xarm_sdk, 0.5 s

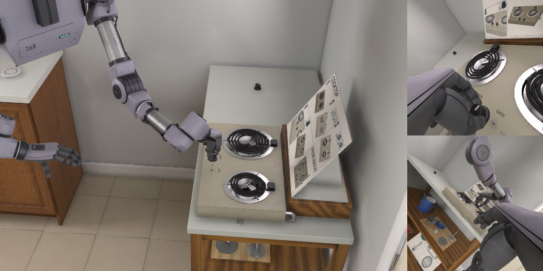R 250 -121 162, 27 33 -90, 42 81 42, 96, tips 15 -12 123, 26 105 124, 5 106 125, -16 106 122, -40 102 103. L 537 314 138, 1 3 -100, 33 -95 -2, 18, tips 15 -30 124, 22 -62 125, 5 -63 125, -12 -42 56, -28 -40 51. Base. Camera 1425 -627 1219, -56 56 -61, 70 71 1
right.set_servo_cartesian([249.5, -120.8, 162.3, 155.0, 4.4, 150.6])
right.set_gripper_position(850)
right.move_thumb(15.0, -12.1, 123.1)
right.move_index(25.9, 105.5, 124.4)
right.move_middle(5.0, 106.4, 125.3)
right.move_ring(-16.1, 106.2, 121.7)
right.move_little(-39.7, 102.1, 103.2)
left.set_servo_cartesian([536.7, 314.4, 137.8, -178.8, -1.1, 19.0])
left.set_gripper_position(156)
left.move_thumb(14.9, -29.6, 123.8)
left.move_index(21.8, -61.7, 125.4)
left.move_middle(5.0, -62.7, 125.4)
left.move_ring(-11.7, -41.9, 56.3)
left.move_little(-27.6, -39.6, 50.9)
base.move(0.0, 0.0, 0.0)

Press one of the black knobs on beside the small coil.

right.set_servo_cartesian([249.1, -120.6, 162.2, 155.0, 4.3, 150.7])
right.move_thumb(15.0, -12.0, 123.1)
right.move_index(25.9, 105.4, 124.4)
right.move_middle(5.0, 106.3, 125.3)
right.move_ring(-16.1, 106.2, 121.8)
right.move_little(-39.7, 102.0, 103.2)
left.set_servo_cartesian([537.4, 312.1, 129.3, -178.7, -1.1, 25.2])
left.set_gripper_position(28)
left.move_thumb(20.2, -62.6, 109.8)
left.move_index(20.8, -44.6, 119.1)
left.move_middle(5.0, -45.5, 117.1)
left.move_ring(-11.7, -42.9, 55.3)
left.move_little(-27.6, -40.6, 50.9)
